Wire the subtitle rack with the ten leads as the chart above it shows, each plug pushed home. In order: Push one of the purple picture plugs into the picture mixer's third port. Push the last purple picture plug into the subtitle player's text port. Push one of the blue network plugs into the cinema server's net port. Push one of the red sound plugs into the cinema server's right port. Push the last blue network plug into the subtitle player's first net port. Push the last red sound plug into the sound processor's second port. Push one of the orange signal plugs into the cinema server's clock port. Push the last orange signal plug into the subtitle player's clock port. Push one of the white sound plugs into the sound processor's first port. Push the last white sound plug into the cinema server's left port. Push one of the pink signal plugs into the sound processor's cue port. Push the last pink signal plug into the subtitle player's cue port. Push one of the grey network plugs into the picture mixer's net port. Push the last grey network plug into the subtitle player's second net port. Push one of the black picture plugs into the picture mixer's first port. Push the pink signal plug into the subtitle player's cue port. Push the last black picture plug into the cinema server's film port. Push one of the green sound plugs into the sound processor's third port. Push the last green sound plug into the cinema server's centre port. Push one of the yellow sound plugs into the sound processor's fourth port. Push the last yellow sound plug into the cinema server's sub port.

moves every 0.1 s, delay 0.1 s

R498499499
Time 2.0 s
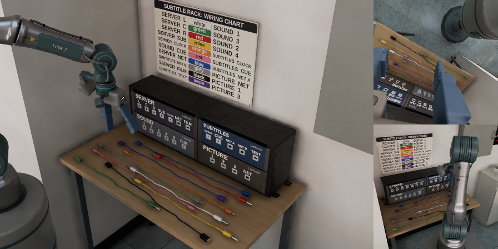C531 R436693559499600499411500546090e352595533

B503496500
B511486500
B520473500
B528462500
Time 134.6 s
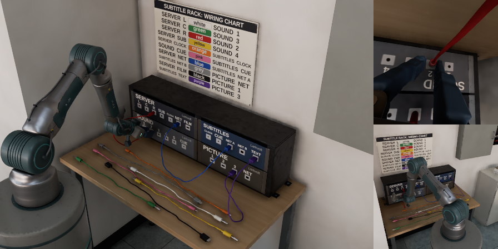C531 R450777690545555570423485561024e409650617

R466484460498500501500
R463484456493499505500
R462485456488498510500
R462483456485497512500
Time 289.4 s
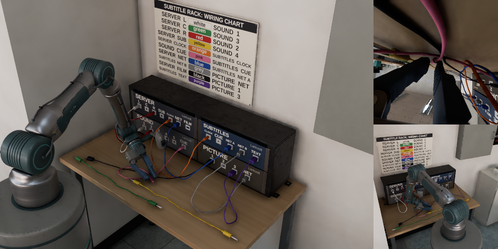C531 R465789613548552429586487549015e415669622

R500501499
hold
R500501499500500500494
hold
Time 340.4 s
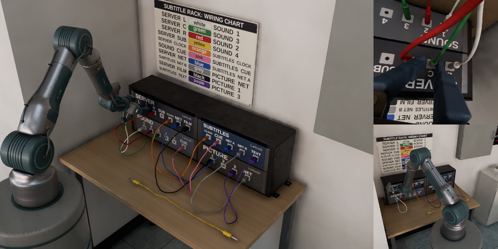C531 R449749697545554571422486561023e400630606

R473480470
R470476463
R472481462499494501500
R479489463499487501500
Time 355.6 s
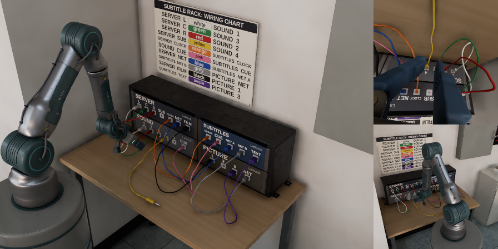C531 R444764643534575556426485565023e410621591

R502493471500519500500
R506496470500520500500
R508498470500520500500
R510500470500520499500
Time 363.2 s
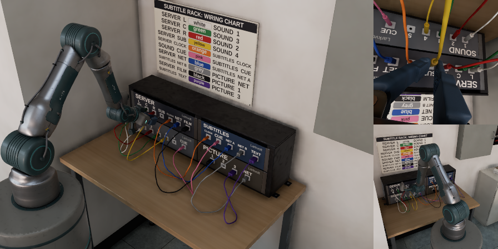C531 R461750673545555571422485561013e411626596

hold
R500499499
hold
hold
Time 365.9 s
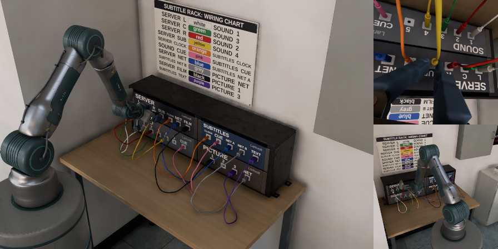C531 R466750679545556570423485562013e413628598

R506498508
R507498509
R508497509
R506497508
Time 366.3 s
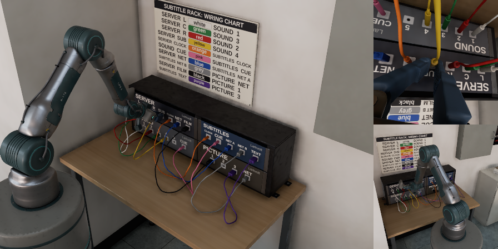C531 R468750681545556570423485561013e414629598

hold
R504497505
hold
hold
R501498503502499499510
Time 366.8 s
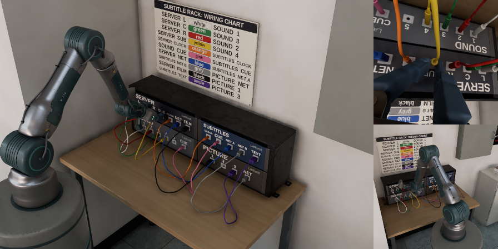C531 R468750681545556570423485562013e414630598

R499498501
R498498500
hold
hold
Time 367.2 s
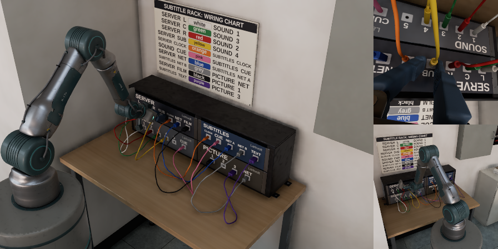C531 R468750681545555571422485561023e414630599

R497497497
R490493490
R481486480
R473479470
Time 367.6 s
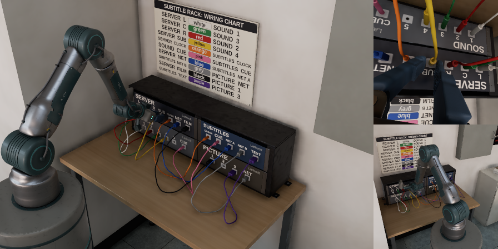C531 R464747678545554571422485561023e412626596

R469475464499500500500
R471473462495500502500
R475472462491500505540
R480472462488500507540
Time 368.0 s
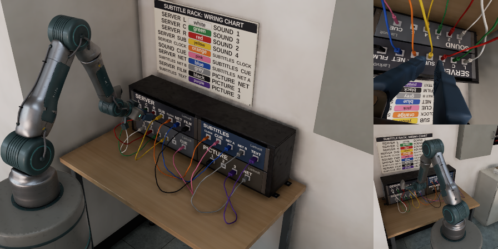C531 R453737663543559568422486561023e402613583

R482472461486500507540
R485472459485500507540
R486472460485500507540
R489477466487500507528
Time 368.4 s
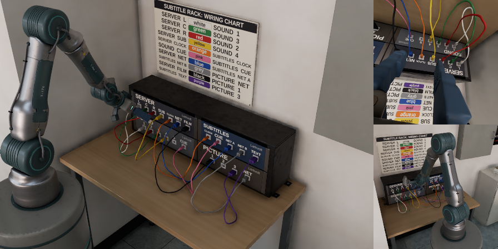C531 R447726647537575555424491564078e391601564

R491482475490500506500
R496490486494500504500
hold
hold
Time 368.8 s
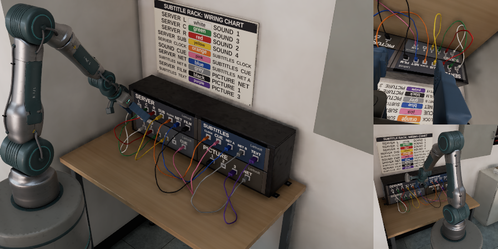C531 R444722641533581548424492565090e387599557

hold
hold
hold
hold
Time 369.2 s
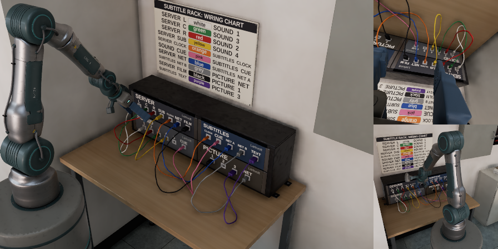C531 R445722641533582548424492565090e387599557

hold
hold
hold
hold
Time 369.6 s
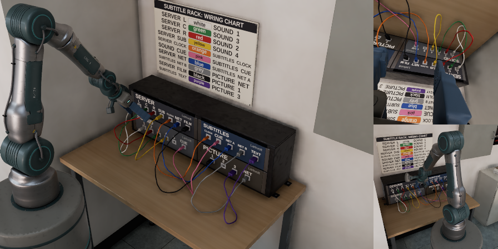C531 R445722641533582548424492565090e387599557

done
